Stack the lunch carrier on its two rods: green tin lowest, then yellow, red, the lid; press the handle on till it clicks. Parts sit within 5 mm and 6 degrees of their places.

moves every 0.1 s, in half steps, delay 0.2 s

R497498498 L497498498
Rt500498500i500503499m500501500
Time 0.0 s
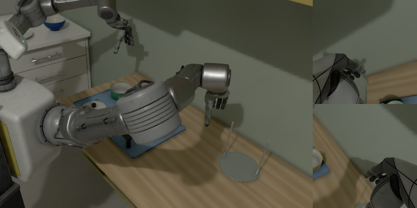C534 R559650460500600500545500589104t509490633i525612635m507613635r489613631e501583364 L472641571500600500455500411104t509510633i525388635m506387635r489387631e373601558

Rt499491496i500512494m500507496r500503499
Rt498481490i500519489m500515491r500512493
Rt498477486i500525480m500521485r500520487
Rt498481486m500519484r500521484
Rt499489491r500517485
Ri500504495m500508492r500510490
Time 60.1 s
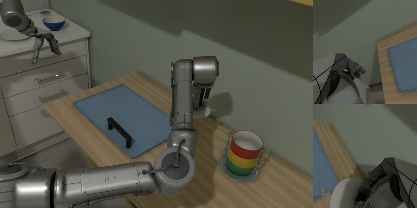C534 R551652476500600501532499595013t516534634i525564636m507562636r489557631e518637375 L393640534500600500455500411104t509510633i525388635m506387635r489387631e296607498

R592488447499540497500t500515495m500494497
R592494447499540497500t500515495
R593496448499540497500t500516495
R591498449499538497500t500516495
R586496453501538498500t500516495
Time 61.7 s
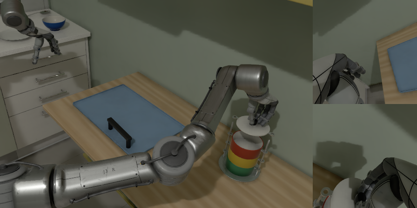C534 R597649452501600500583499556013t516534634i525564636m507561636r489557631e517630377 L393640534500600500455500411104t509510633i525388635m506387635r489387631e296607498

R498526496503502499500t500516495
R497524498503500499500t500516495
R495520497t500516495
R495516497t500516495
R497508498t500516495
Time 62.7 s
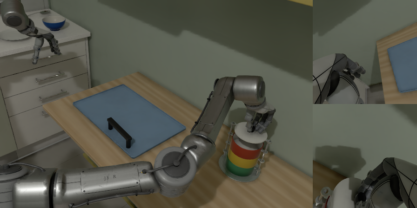C534 R597657452501600502584498555013t516534634i525564636m507561636r489557631e519635373 L393640534500600500455500411104t509510633i525388635m506387635r489387631e296607498

R496498500t500516495
R493496503t500516495
R493496503t500516495
Rt500516495
Rt500516495
Rt500516495
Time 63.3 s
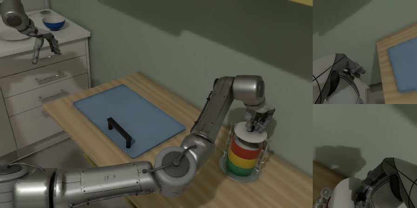C534 R597657452501600502584498555013t516534634i525564636m507561636r489557631e519635374 L393640534500600500455500411104t509510633i525388635m506387635r489387631e296607498

R497498498t500516495
R497508498t500516495
R497520498t500516495e500510500
R497532498t500516495e501510494
R497536498t500516495e501518494
R496530500t500516495e500518500
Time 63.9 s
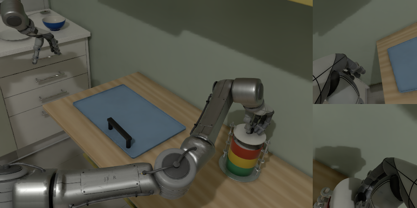C534 R597659452501600502583498555013t516534634i525564636m507561636r489557631e519636373 L393640534500600500455500411104t509510633i525388635m506387635r489387631e296607498

R496520500t500516495
R496506500t500516495
Rt500516495
Rt500516495
Rt499516495
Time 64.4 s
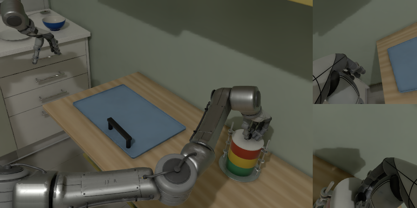C534 R596666452501600502584497555013t516534634i525564636m507561636r489557631e519639371 L393640534500600500455500411104t509510633i525388635m506387635r489387631e296607498

Rt499516495
Rt499516495
Rt500509498i499493498m500497499
R497496498t500502500i500499500m500499500
Rt500499500i500501500m500501500r500501500
R497496498
Ri500501500m500501500r500502500
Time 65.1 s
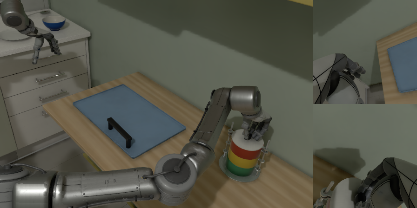C534 R596666452501600502584498555015t516532634i525565636m507562636r489557631e519639371 L393640534500600500455500411104t509510633i525388635m506387635r489387631e297607498

Rt500499500i500501500m500501500r500502500
Rt499496500i500504500m500504500r500504500
Rt499492499i499509499m500511499r500509500
Rt499491499i500510499m500514499r500510500
Rt499492500i500510500m500512500r500514500
Rr500511500
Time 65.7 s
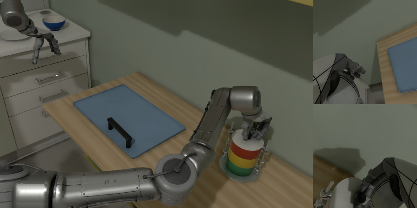C534 R596666452501600502584498555029t515526634i525572635m507571635r489565631e519639370 L393640534500600500455500411104t509510633i525388635m506387635r489387631e296607498

R497494501t500500501i500501500m499501500r500508500
R496478500t500499500i500501500m499502500r500506500
R491462499t500501500
R469446505
R443440513
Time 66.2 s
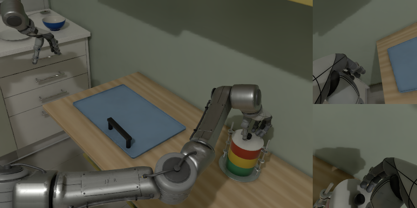C534 R596664452501600502584498555043t514521634i525580635m506580635r489580631e519638371 L393640534500600500455500411104t509510633i525388635m506387635r489387631e296607498

R418454521500498500500
R401476525500496500500
R392498529499496502500
R392506529499496502500e502508489
R391514531e500506496
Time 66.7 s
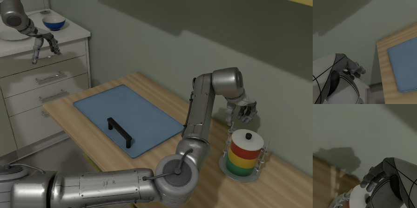C534 R579654457502600503583496556043t514521634i525580636m506581635r489581631e520635367 L393640534500600500455500411104t509510633i525388635m506387635r489387631e296607498

R392516529499496502500
R393522527
R392522529498496503500
R392524529
R392522529499496502500
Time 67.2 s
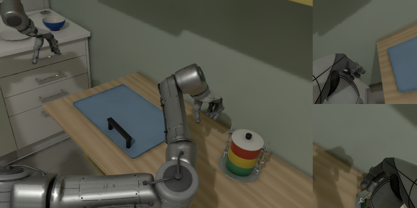C534 R552658465502600502581497558043t514521634i525580636m506581635r489581631e520638364 L393640534500600500455500411104t509510633i525388635m506387635r489387631e297607498

R392522529499496502500
R394522530499496502500
R394522530e491520550
R395524528499496502500e489518554
R395522528499496502500e486520559
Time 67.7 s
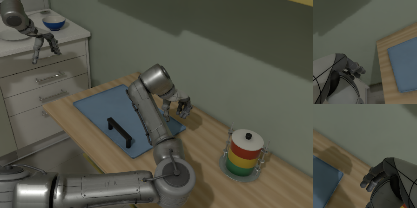C534 R525665473501600502580498561043t514521634i525580636m506581635r489581631e519643371 L393640534500600500455500411104t509510633i525388635m506387635r489387631e297607498

R395524528e483520564
R395522528499496502500
R395524528
R396528527499496502500e478504561
R400532527e480478558
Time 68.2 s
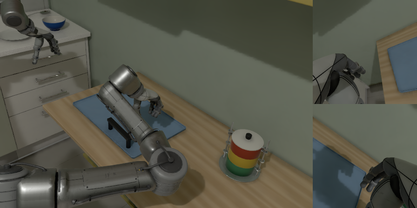C534 R498671480501600501578499563043t514521634i525580636m506581635r489581631e516648385 L393640534500600500455500411104t509510633i525388635m506387635r489387631e297607498

R410538523499498502500e479482551
R423546520499496502500e476510548
R452542511e481522533
R480540502e493522512
R496518500e499510502
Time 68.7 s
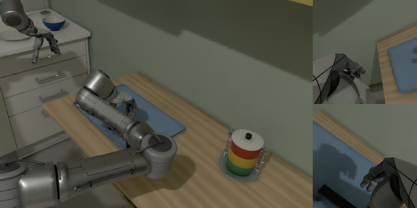C534 R475681487500600500576500565043t514521634i525580636m506581635r489581631e510647399 L393640534500600500455500411104t509510633i525388635m506387635r489387631e296606498

R499506497500500500500e500506500
Re498502503
hold
R501502498t500502500i500498500m500498500r500498500
R501516498t501505500i500495500m500495500r500495500
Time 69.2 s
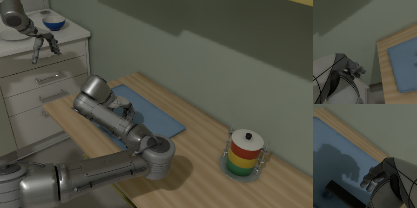C534 R474685487500600500576500565043t514521634i525580636m506581635r489581631e509650401 L393640534500600500455500411104t509510633i525388635m506387635r489387631e297607498

R501532498t501505500i500495500m500495500
R501540498t501505500i500494500m500495500r500495500
R501536498t501504500i500494500m500495500r500495500
R499522497t501504500i500494500m500495500r500495500
Rt501504500i500494500m500495500r500495500
